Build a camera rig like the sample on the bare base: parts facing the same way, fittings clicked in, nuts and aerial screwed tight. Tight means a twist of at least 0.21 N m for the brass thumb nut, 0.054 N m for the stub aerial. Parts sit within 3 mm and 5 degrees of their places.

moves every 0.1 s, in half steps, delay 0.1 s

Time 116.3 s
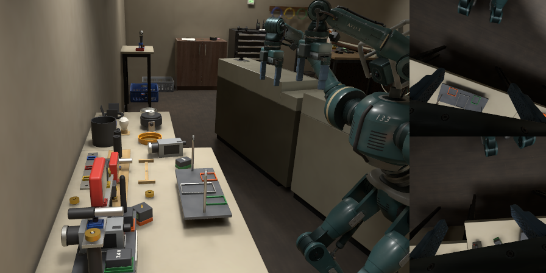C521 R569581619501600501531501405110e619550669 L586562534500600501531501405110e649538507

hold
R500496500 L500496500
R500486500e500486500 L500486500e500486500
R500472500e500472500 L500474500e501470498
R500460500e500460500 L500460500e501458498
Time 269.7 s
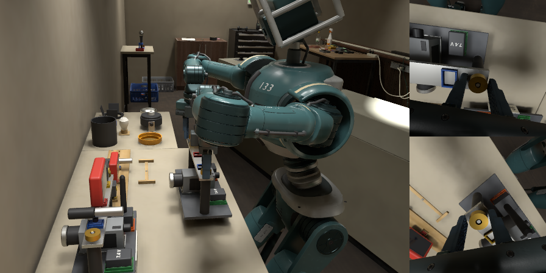C521 R496616546501600499597499474033e496566622 L506616479499600499509500400031e511552404

R498500499501608498500 L502500501501570498500
R498500499501618498500 L502500501501578498500
R497500501501618498500e502494501 L500500500500578500500
R496500501501618498500 L500500500500578500500
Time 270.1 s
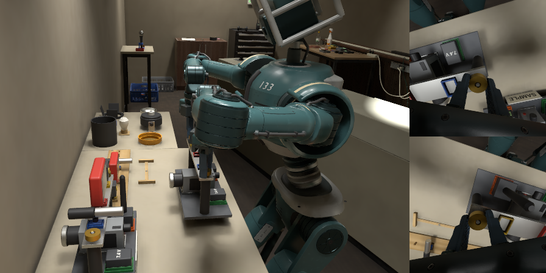C521 R496616546501600499546499411029e496565621 L506616479499600500456500410028e511553404

R496500501501618498500 L500500500500578500500
R496500501501620498500e501494503 L500500500498578499500
R496500501501620498500 L500500500498576499500
R496500501501618498500 L500500500498576499500
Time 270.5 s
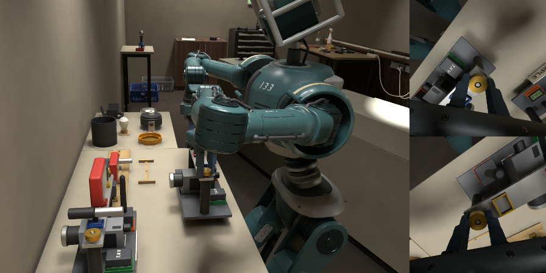C521 R496616546501600499475499403029e496565621 L506616479500600500418500442028e511555404

R497500501501618498500e502494501 L501500498500576500500e502500501
R497500503501618498500 L499500497500578500500
R497500503501618496500 L499500497498578499500
R497500503503620497500 L498500499498576499500
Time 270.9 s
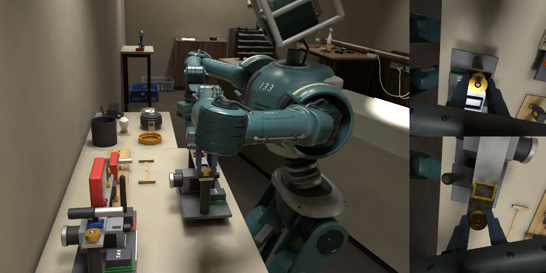C521 R496616545500600498412500453029e496564622 L506616479500600500400500494028e511556404

R497500503503620497500e499490497 L498500499498576499500
R497502503501618496500 L498500499498576499500
R497502501501618496500 L498500499500576500500
R499502502501618496500 L498500499500576500500
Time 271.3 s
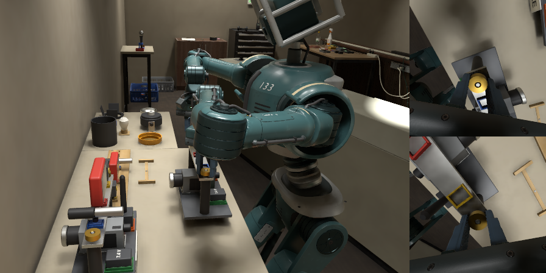C521 R496617545500600499406501535029e496563622 L506616479500600500412500547028e510558404

R499500502501618496500e501494503 L496500499497578501500
R500500500500496500500 L500500500500496500500
hold
hold
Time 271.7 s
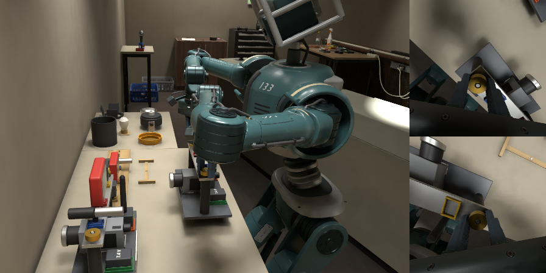C521 R496617545500600499422501562028e496562621 L506616479500600500423500564029e510559404

hold
hold
R500500500500540500500 L499500502500506500500
R500500500501582498500 L500500500500512500500
R500500500499600497500 L500500500500518500500
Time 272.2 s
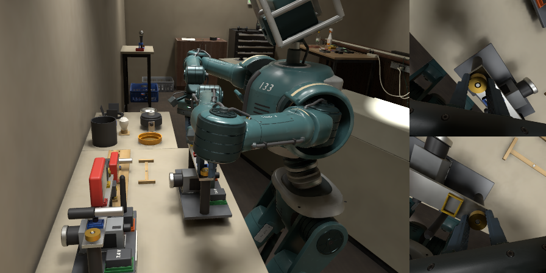C521 R496617545500600499427501568028e496563621 L506616479500600500423500564028e510559404

R500500500499602497500 L500500500500520500500
R500500500499602497500e503494503 L499500502500522500500
R500500500499602497500 L499500502500522500500
R500500500499602497500 L500500500500522500500
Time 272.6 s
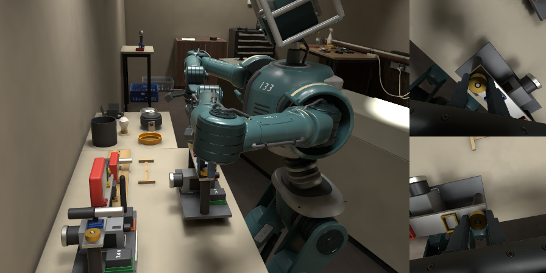C521 R496617546500600500491500600028e496562621 L506616479500600500430500572029e510560404

R501500498499604497500 L500500500500522500500
R501500498499604497500e501494498 L500500500500522500500
R501500498499602497500 L498500499502522501500
R499500497499602497500 L498500499502520501500
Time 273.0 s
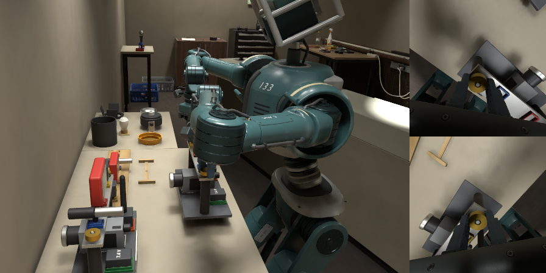C521 R496617546500600499561501579028e496562621 L506616479501600500441500580029e510560404

R499500497499596497500 L497500501500518500500
R498500499501564498500 L499500502500512500500
R498500499500528500500
hold
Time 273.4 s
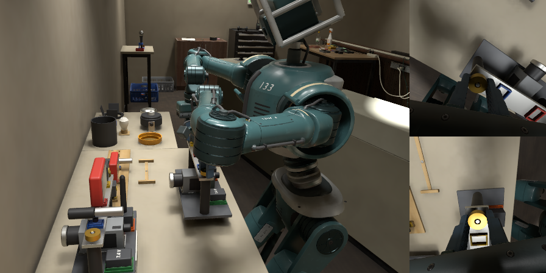C521 R496617546500600499595500530029e496561621 L506616479501600500450500587029e510561404

hold
R498500499500500500510 L497500501500502500510
L497500501500502500509
hold
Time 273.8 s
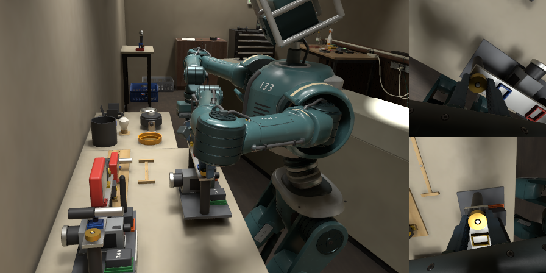C521 R496617546500600499596500527031e496561621 L506616479501600500451500587029e510561404

hold
R500500500500492500500 L503500499
R500500500499456502500e502494501
R500502500499416502500
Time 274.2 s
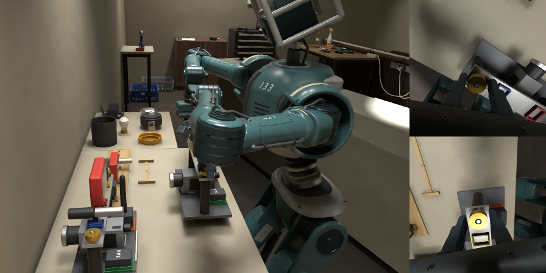C521 R496617545500600499596500529038e496561621 L506616479501600500451500587038e510561404

R502500501499396502500
R500500500499392502500
R500500500499392502500
R500500500501392503500e498498499
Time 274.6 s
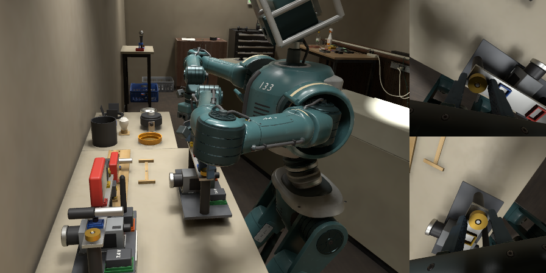C521 R496617545500600499548501588038e496562621 L506616479501600500451500587038e510561404

R500500500501390503500
R500500500499398502500
R500500500499434502500
hold
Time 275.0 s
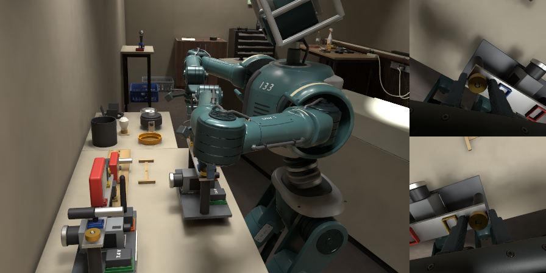C521 R496617545500600499483501599038e496562621 L506616479501600500451500587038e510561404

R500500500500496500500
R500500500500500500478 L500500500500500500479
hold
hold
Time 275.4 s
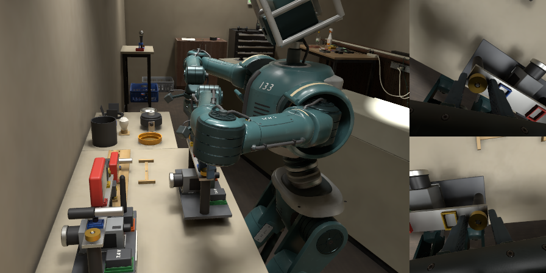C521 R496617545500600499472501596033e496563621 L506616479501600500451500587036e510561404

hold
R500500500500508500500
R500500500501544498500 L499500502502512501500
R500500500499584497500 L499500502502522501500
